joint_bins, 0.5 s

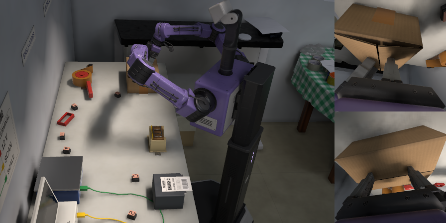R joints 108 44 87 101 -56 -91 49, 549 -111 978, 30 23 -93, -60 80 0, 93. L joints 130 28 58 102 -53 -40 20, 551 -17 980, 38 -52 -76, 80 60 0, 0. Torso joints 638. Base. Camera -462 1522 1971, 38 -73 -57, -86 -51 7

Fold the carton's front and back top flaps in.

145 123 130 117 151 112 130 252 137 129 139 118 151 106 124 0 128 128 128 128
